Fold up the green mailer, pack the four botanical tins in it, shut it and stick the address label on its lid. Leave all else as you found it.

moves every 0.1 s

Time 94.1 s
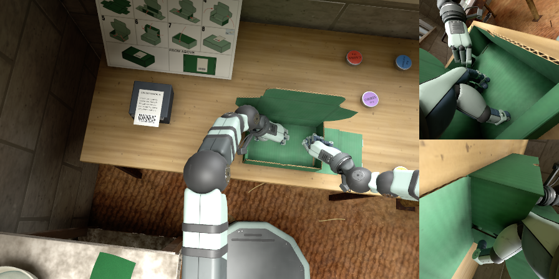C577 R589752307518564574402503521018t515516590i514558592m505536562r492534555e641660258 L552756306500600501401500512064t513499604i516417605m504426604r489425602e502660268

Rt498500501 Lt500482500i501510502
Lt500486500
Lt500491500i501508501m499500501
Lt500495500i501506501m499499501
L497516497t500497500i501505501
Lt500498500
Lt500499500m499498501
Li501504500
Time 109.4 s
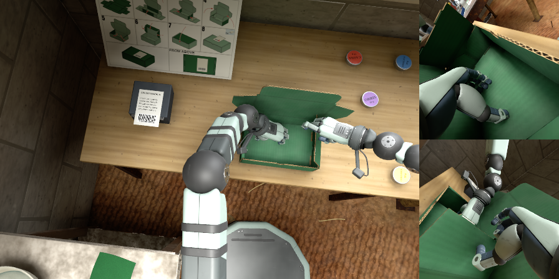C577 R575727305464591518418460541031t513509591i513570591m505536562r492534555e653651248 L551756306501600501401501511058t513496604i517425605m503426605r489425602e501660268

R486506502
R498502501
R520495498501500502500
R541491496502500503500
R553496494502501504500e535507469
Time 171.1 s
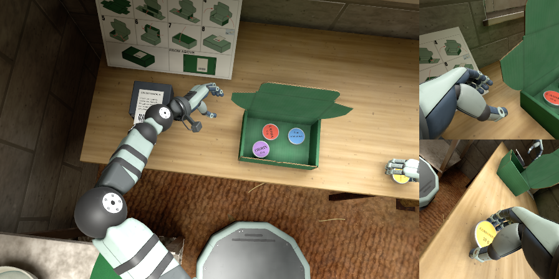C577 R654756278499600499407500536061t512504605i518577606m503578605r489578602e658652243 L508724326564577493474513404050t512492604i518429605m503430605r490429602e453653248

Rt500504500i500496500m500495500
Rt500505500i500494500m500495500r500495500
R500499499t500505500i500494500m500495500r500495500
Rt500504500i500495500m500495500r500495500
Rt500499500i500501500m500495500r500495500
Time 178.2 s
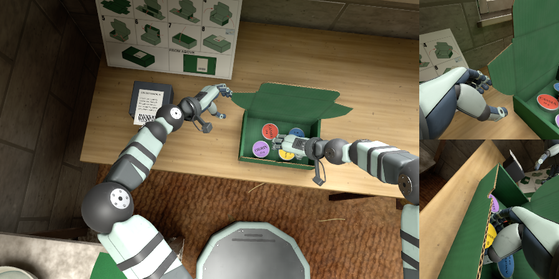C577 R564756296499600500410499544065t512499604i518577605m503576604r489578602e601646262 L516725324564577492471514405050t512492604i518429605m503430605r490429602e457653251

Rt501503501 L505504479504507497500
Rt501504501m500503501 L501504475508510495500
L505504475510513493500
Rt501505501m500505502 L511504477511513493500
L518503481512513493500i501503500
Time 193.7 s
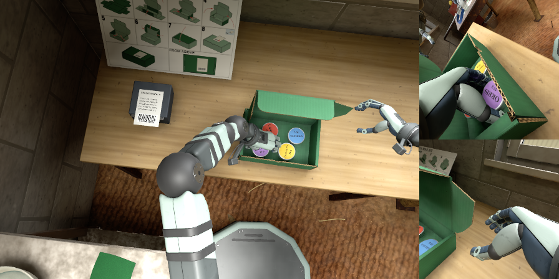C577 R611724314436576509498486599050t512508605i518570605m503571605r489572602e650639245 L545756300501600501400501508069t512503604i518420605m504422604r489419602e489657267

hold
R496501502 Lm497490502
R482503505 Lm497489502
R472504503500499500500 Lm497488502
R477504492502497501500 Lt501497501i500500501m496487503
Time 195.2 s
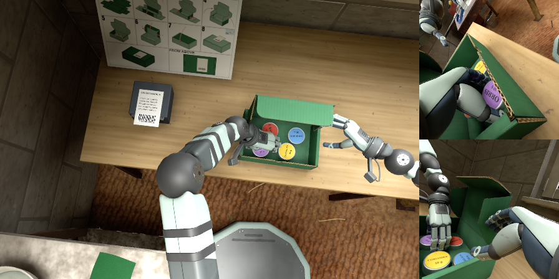C577 R585728305424564511465446576049t512508605i518569605m503570605r489572602e649659252 L545756300501600502400501508068t512502605i518419605m504422605r489419602e489657267

R479503522509492500500
R484501525505495500500i500501500 Li500502500
R490501525i499501500 Lt501499500m495483501
R495501522 Lm497484501
R498500516r500503500 Li500499500
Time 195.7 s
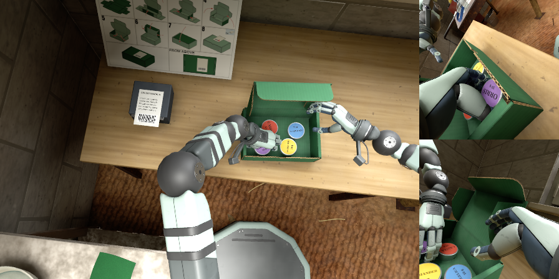C577 R579729316423563510461441570050t512508605i518570605m503571605r490569602e643666257 L545756301500600503400500507067t514499605i518421605m498418605r489419602e489657267

R500500509r500504500 Lt499502500m502487500
R502500498 Lt499503500m503488500
R506500481r499505500 Lt499504500
R512500468499502500500 Lm504489500
R516500469495505500500r499504500 Lt498505499m505489501
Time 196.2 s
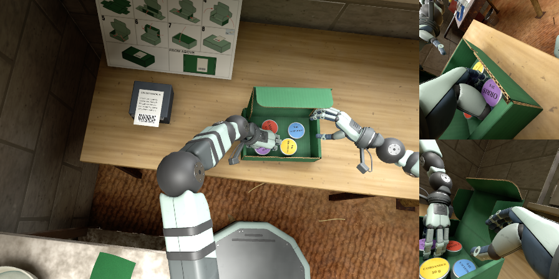C577 R582728308423563511462442572050t512508605i518571605m503571605r489573602e645663256 L545756301500600503400500506070t513501605i518419605m499416605r489419602e489656267

R518499477490508500500r499500500 Lt498505499m505490501
R520498485488509499500r500498500 Lt499500500i500502500m505496501
R521497490488510498500 Lt500493501i499505501m504502501
R522497495488510497500 Lt500486501i499508501m504505501
R520497499489509497500
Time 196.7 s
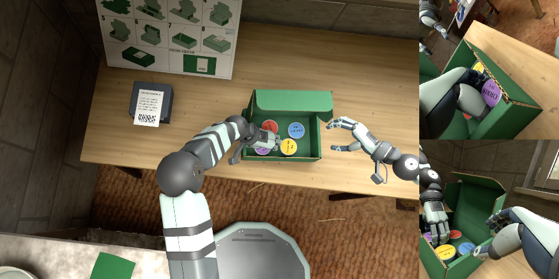C577 R593727302427568511475459588050t512508605i518571605m503571605r489572602e652652249 L545756301501600502400501506069t512501605i517420605m501417604r489419602e489657267

R512498500 Lt501488501
Lt501492501i501504501
R499501501499500500500 Lt501496501i501502501
Lt501498500m502502501
Lt501499500i501501500
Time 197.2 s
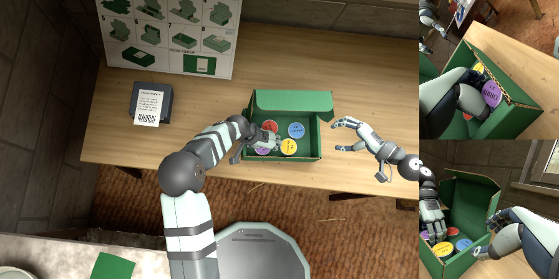C577 R595727302428569510477463590050t512508605i518571605m503571605r489572602e652649248 L545756301500600502400500507066t512499605i517421605m502419605r489419602e489657267

Lt501500500i501500500
Lm501501501
R499500499 Lt501500500
Lt501501500i501499500
R499500500
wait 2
R499501500
R499501497 L495516491 B503500500
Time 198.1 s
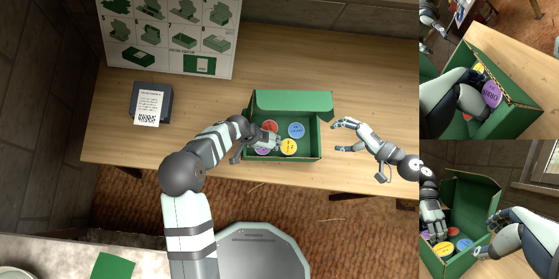C577 R594727302428569510477463590050t512508605i518571605m503571605r489572602e652649248 L545756301500600502400500507067t512500605i516421605m502419604r489419602e489657267

R498500494 L494516487 B506499500
R498500491 L493516484 B510498500
R498500489 L493516483 B512498500
R498500489 L493517482 B512498500
R497500490 L493517483 B511498500
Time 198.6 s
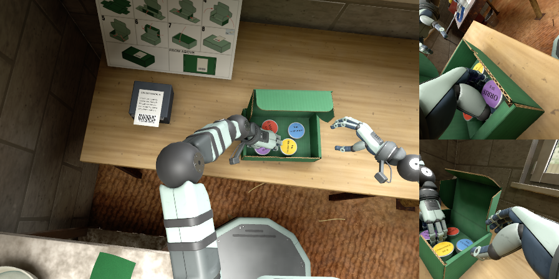C577 R594727302428569510477463590050t512508605i518571605m503571605r489572602e654648251 L545756301500600502400500507067t512500605i517422605m502419604r489419602e489655271

R497501491 L493517485t501501500 B509499500
R499501494 L494517488 B506499500
hold
hold
hold
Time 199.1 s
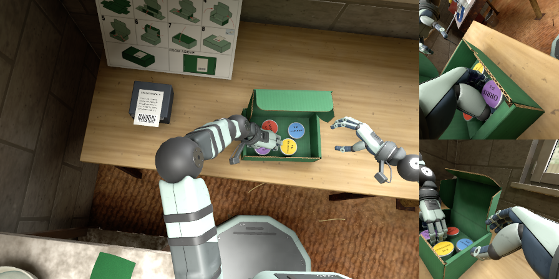C577 R595727302428569510477463590050t512508605i518571605m503571605r489572602e655648253 L546756301500600502400500507067t512500605i517422605m502419604r489419602e488654273

hold
R499500501
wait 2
R515487500500499498500t500499500i500501500m500501500r500501500 L497486497499500502500
R529474501501496496500i500502500 L495471494498500504500
R528469507502491493500m500501500 L499454496500499503500t500502499i501499500
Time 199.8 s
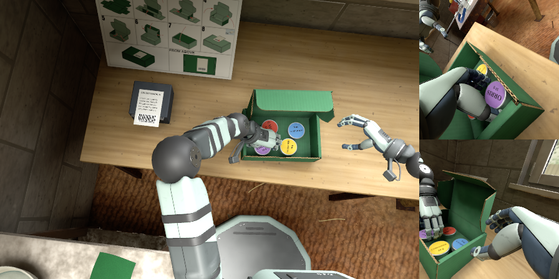C577 R598724303429570509475464590051t512507605i518571605m503571605r489572602e657643249 L545752301500600501400500507068t512501605i517420605m503419605r489419602e487648271

R517474513503486491500t500498500i500502500m500502500r500502500 L500451493500497502500t500501500
R508479521503484490500m500501500 L502452496502491497500
R503482525503484489500m500502500 L503459496502487494500t500498500i500503500m500501500r500501500
R501483526503484489500i500501500m500501500 L504467495502486493500t500497501r500503500
R501482526504484489500t500499500i500501500m500501500r500501500 L507472494502487494500t501485501i499509501m500504500r500506500
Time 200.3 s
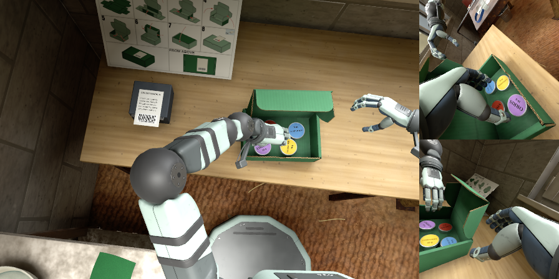C577 R606713312441581496448466578055t512505605i518573605m503573605r489574602e650636250 L546730298503600503400503493067t512501605i518421605m503420606r489419602e481633262

R502482525504484489500i500501500m500501500 L508474492502487494500t500499499i500503500m500502499r500502500
R502483525504484489500t500498500i500502500r500502500 L509474492502487494500t500501499i500503500m500505500r500504500e487489487
R501483525503483489500i500501500m500501500 L508474493502488494500t500502499i500501500m500505500r500504500e489490488
R499483525503483489500i500501500m500502500 L508474493502488495500t500497500i500503500m500505500r500505500e492489488
R494484524503484489500i500501500 L507474495502488495500t500496500i500504500m500505500r500505500e494489487
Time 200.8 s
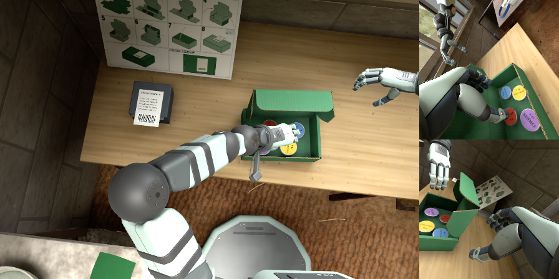C577 R608703327463592486419476553058t512504605i518575605m503575605r489576602e645644259 L551714295513599509406515469055t513495605i518428606m503427605r489427602e475626255

R488485522504485490500t500498500r500501500 L506473497502488494500t500496500i500504500m500505500r500505500
R480488515504485490500i500501500 L504472499502488494500t500496500i500504500m500505500r500505500
R473492508504484489500i500502500m500501500r500502500 L502472501502488494500t500496500i500505500m500505500r500505500
R468496502504484489500 L500472504502487494500t500496500i500505500m500505500r500504500
R466498500503484489500t500498500i500502500m500502500r500502500 L499473507502487494500t500496500i500505500m500505500r500504500
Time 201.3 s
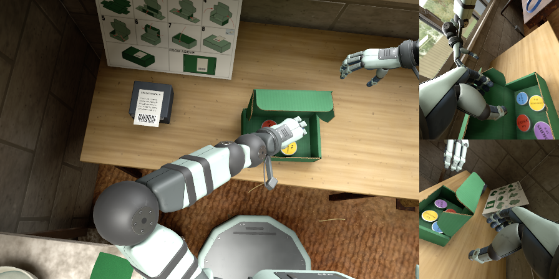C577 R598698334486598484404490527062t512502605i518577605m503577605r489578602e632655268 L553700296520597516418525449042t513489605i518435606m503435605r489434602e472620247

R463500499503486491500 L499477511502488495500t500496500i500504500m500504500r500504500
R458501498503489493500t500498500i500502500m500502500r500502500 L500482516502489495500t500496500i500504500m500504500r500505500
R453507497502494496500 L501492521502490496500t500496500i500504500m500504500r500504500
R450513497t501498500i500502500m500502500r500502500 L501502524502492497500t500495500i500505500m500505500r500505500
R451524496m500502500 L501509525501495498500t500495500i500504500m500504500r500504500
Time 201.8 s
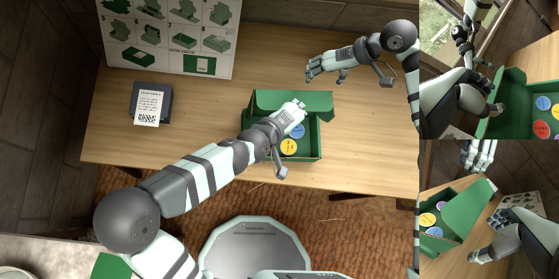C577 R576701334499599486401500510067t512499605i518580605m503579605r489580602e616656272 L553693305524594523431533436029t513483605i517441606m503441605r489441602e474618246

R457530495 L500510524t500495500i500503500m500503500
R474521495 L500507514i500502500m500501500
R491507497 L500502504t501489497i500507498m500504499
Lt500499500i500500499m500501500
Lt499500500i500498500
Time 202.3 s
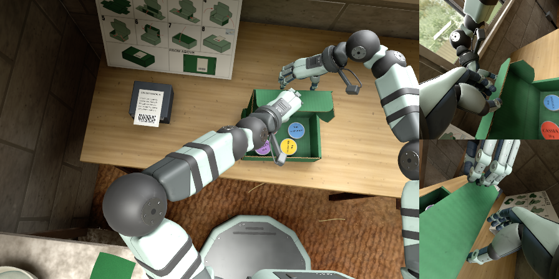C577 R564709333499599486401500511069t513498605i518580605m503580605r489581602e610659273 L553696312525594523432534435015t513474603i517448604m503446605r489444602e476621250

R502499497500500500500 Lt499503501
R501500498 Lm500499500
L500499499
L501499497
hold
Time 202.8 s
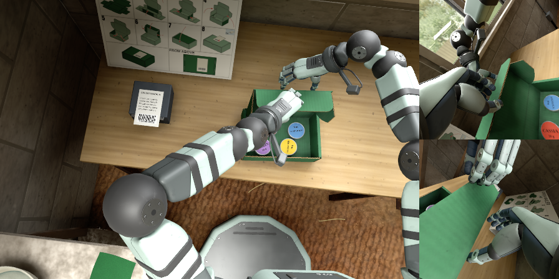C577 R564710334499599486401500511069t513498605i518580605m503580605r489581602e610659273 L553696312525594523432534435020t513477604i517444605m503445605r489444602e476621250

hold
L500499499
hold
L500502498
L500508496
L500514494
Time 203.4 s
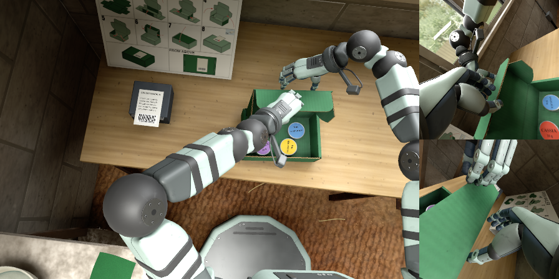C577 R564709333499599486401500511069t513498605i518580605m503580605r489581602e610659273 L553697311525594524432534435020t513477604i517444605m503445605r489444602e476621251

L500516493
R500499495e499503500 L500516494
R500498490 L501516496
R500500485501500500500 L501514493
R500503482 L500511487
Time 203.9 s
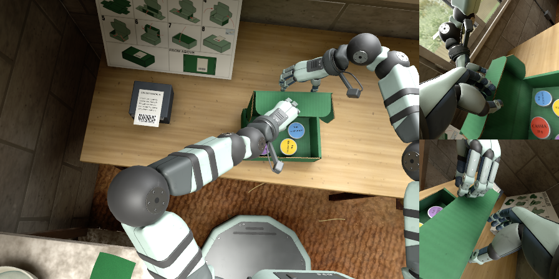C577 R564709331499599487401500511070t513498605i518580605m503580605r489581602e610655272 L553706309525594523432534435020t513477604i517444605m503445605r489444602e476625254

R499506481502500500500 L500509483
R499507483 L500509483
R500508486502500500500 L500510484
R500509488502500500500 L500512485
R501509488503500500500 L500513485
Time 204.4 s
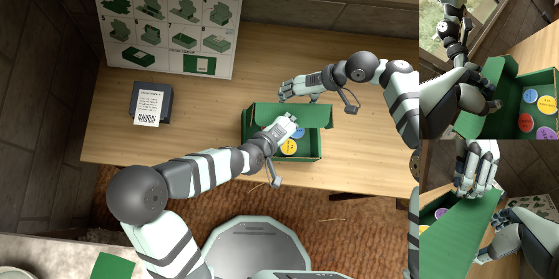C577 R564713324499599490401500511070t513498605i518580605m503580605r489581602e605643268 L553710301525594524432534435020t513477604i517444605m503444605r489443602e475626255

R501510488503500500500 L500513485r500501500
R500510489502500499500t501500499 L500512486
R500510491502500499500 L500512487
R500511492502500500500 L500513488
R501511492502500500500 L500514489
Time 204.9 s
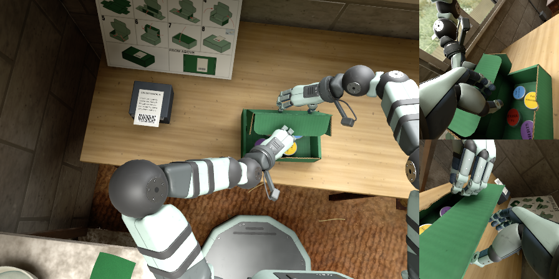C577 R564719319500600495401500511070t511498604i517580605m503580605r489581602e600639266 L553717294524594524432534435020t513477604i517444605m503444605r490445602e475630258

R501509493502500500500t503500500 L500511492
R500504496t502500501 Lr500499500
Rt502500501 L501501498
hold
Lr500498501
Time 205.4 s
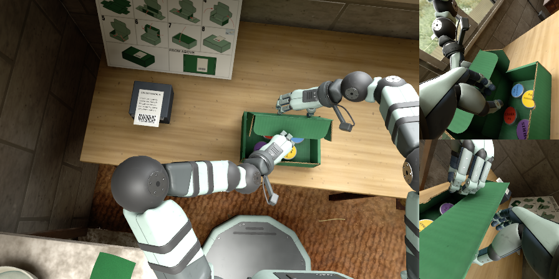C577 R564721318500600497401500511070t513498604i517580605m503580605r489581602e599638265 L553720292524594524432534435020t513477604i517444605m503444605r490445602e475632259

Rt501501500
Ri502500500
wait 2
R500505496501500500500 L501505496e497509505
R500509495502500500500e492504501 L501511493e496515508
R500512495502500499500 L500514492r499497500e498517509
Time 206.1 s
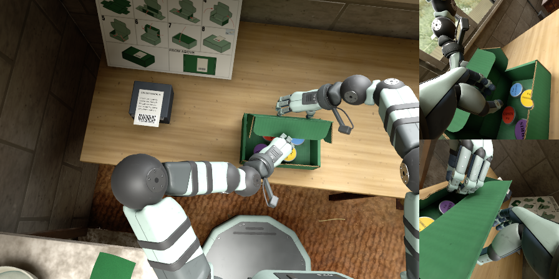C577 R564722318499600498401500511070t513498604i518581605m503580605r489581602e597638265 L553722291524594524433534434020t513477604i517444605m503444605r490444602e474635261

R500511496502500499500 L500515492e499516508
R501511496t499500500i502499501 L500515493e499517508
R501511497501499500500 L501515494e499518508
R501508496 L501515495r500501500e499518508
R500505496i500499500 L500514495e500517507
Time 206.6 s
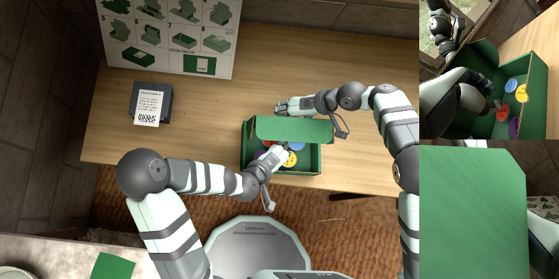C577 R564728316500600500401500511070t513498604i519581606m503580605r489581602e595640265 L553730288524594523432534434020t513477604i517444605m503444605r489442602e473644265

R500503496i499500500 L500508496r501502500e500512504
L501503498e500505502
L501500499e501501501
Le501500500
hold
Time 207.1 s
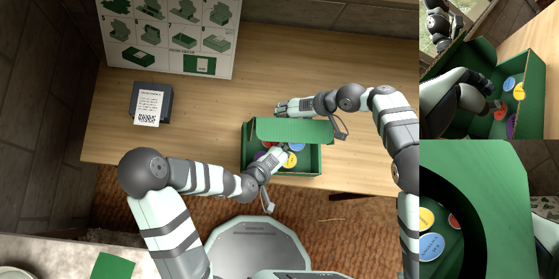C577 R564729316500600500401500511070t512498604i518581606m503580605r489581602e595640265 L553733287524594523432534434020t513477604i517444605m503444605r490444602e473646266

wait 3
R501499498
R502498497
hold
Rt501500500
hold
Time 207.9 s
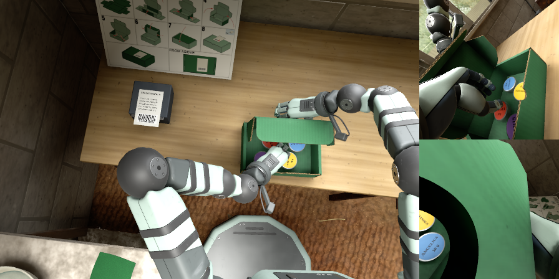C577 R564729315500600500401500511070t513498604i518581606m503580605r489581602e595639265 L553733287524594523432534434020t513477604i517444605m503444605r490444602e473646266

hold
R503501510500503500500 L500502512501503500500
R505502519500505500500 L499504523501506500500
R504504514500504500500 L499507518
R501504503t499500500 L500508506
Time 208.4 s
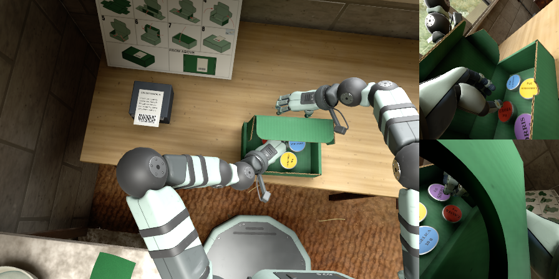C577 R565730321500600500401500515069t513498604i518581606m503580605r489581602e597643267 L553735294526594523429534438020t513477604i517444605m503444605r490444602e472648266

R500503496 L501508496
R500503495 L500506494
R500503496 L500505494
R500504497 L500503494
R501503497 L500501494
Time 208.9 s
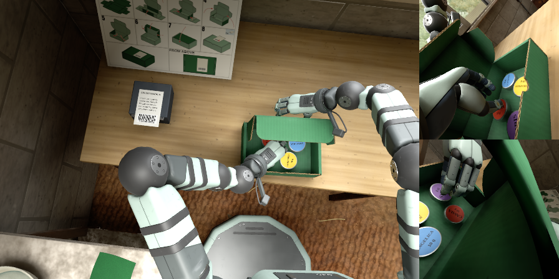C577 R565732319500600500401500515070t512498604i518581606m503580605r489581602e596643267 L553738292526594523429534438020t513477604i517444605m503444605r490444602e472651267

R501504497 L498497493
R500506496 L486485489
R500510495 L473472488500501500500
R499514495 L464471500499503501500
R499518496 L461477516498506504500
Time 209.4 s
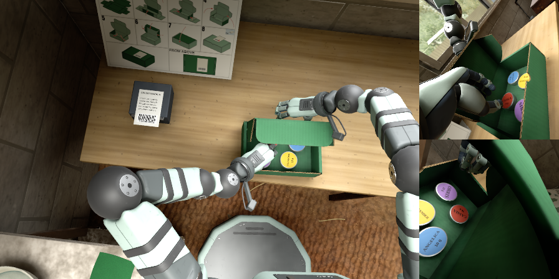C577 R565734317502600500401502516070t512498604i518581606m503580605r489581602e595643267 L541728289525594522427533440020t513477604i517444605m503444605r490444602e462643258

R498520499 L462483528496510507500
R499522501t502500500 L465485533495514509500
R498522499 L473485538495515510500
R498519497t504499500i502499500 L484487543495516510500
R497507496 L498493547494516510500r499500500
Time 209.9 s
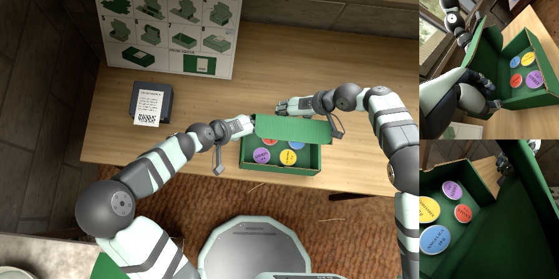C577 R566734318504600498401505516069t510499604i515582605m503580605r489581602e596645268 L527722303515598511411518458020t513477604i517444605m503444605r490445602e461633251

R497493496i503498500 L511499548494515511500
R498480497 L522502547494516511500
R500470496t499500500i504503499 L525501540495515510500r499498500
R501475496i503502499 L518499522498510506500r499498500
R500489496
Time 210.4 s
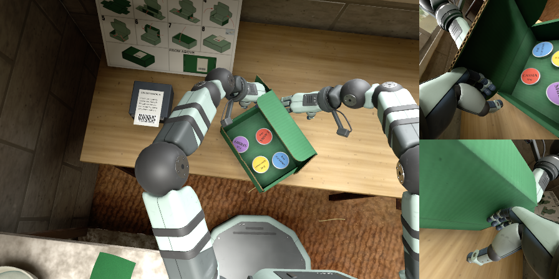C577 R565725318501600500401501516069t513498604i519579605m503580605r489581602e596638264 L534723325501600500402501481020t513477604i517444605m503444605r489444602e482638266

Ri502503500 L501499499500500501500r500499500
Ri501503500
Ri500503500 L501501500500500500500
hold
Ri499501500
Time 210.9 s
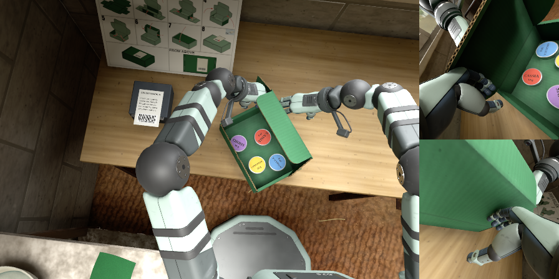C577 R565725318500600500401500515070t513498604i519581605m503580605r489581602e596638264 L534723325500600500402500481020t513477604i517444605m503444605r489444602e483638266

Ri499501500 L500499498
Ri499500500
R512498500500502500500i499500500 L488499494
R528496502500505500500 L472498487
R540495502500508500500i499499500 L466499477500497500500
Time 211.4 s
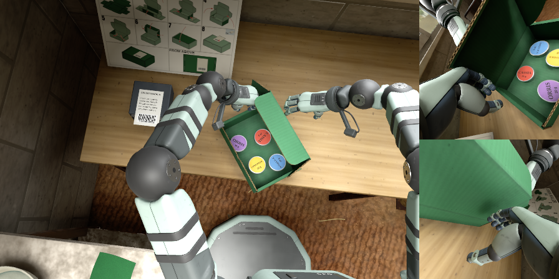C577 R572724319500600500402500520070t513498604i518582605m503580605r489581602e598637264 L526723321500600500402500480020t513477604i517444605m503444605r489443602e479637264

R542495500500508500500 L472500469500493500500t500501500i500499500m500499500r500499500
R542495495500508500500i500499500 L484503461500491501500t500502500i500498500m500498500r500498500
R542496490500507500500 L497504457500491501500t500501500i500499500m500499500r500499500e482487481
R540496486500507500500 L506505456500492500500t500503500i500497500m500497500r500497500
R539497483500507500500 L510506456500492500500t500501500i500499500m500499500r500499500
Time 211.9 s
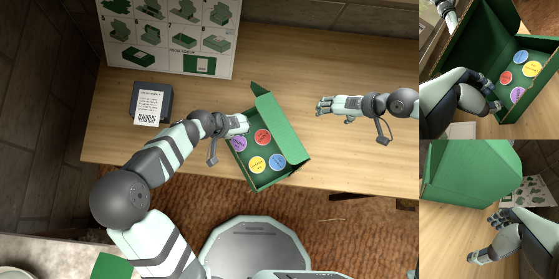C577 R593722315500600500406500533070t513498604i518580605m503580605r489581602e608631262 L522725301500600500406500466025t512480604i517442605m503442605r489441602e468629253

R538497481500508500500 L512507457500491500500t500504500i500496500m500496500r500497500
R537498480500508500500 L515507458500491500500t500501500i500499500m500499500r501500500
R537497480500507500500 L518507458500493500500t500504500i500496500m500496500r500497500
R537497480500507500500 L519508460500495500500t500504500m500496500r500496500
R537497480500507500500 L514505472i500497500
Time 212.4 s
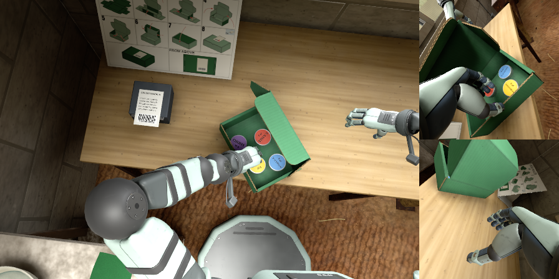C577 R612721305500600500411499546070t513498604i518580605m503580605r489581602e616626258 L530729280500600500411500454034t512484604i518437605m503437605r489437602e468625250

R537498481500507500500 L506502487499499500500
R526498486500505499500 L501500497
R511499493
hold
hold
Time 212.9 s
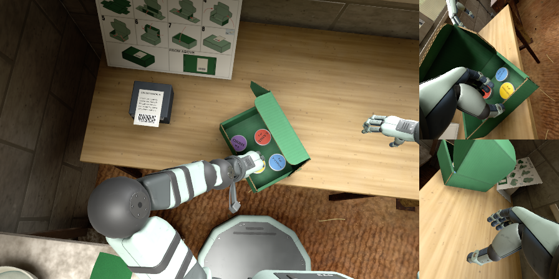C577 R621721301500600500414500551070t513498604i518580605m503580605r489581602e621624256 L531729279500600500411500454036t512485604i518437605m503436605r489436602e468625250

hold
hold
L501512499t500499500i500501500m500501500r500501500
L500524499
L500530499
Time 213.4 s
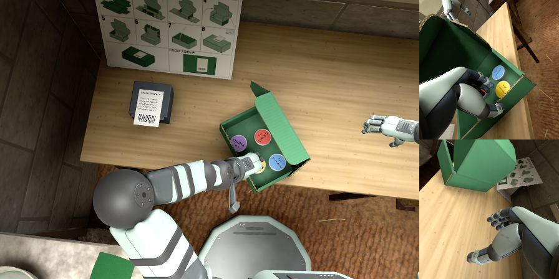C577 R621721300500600500414500551070t513498604i518580605m503580605r489581602e621624256 L531735279500600500411500454034t512484604i518437605m503437605r489436602e469629253

L500530500t500499500i500501500m500501500r500502500
L500530499t501496500i500501500
L500527499t501490498i500505499m500502499r500501500
L500517499t500499500i500501500m500501500
L500506499t500503500
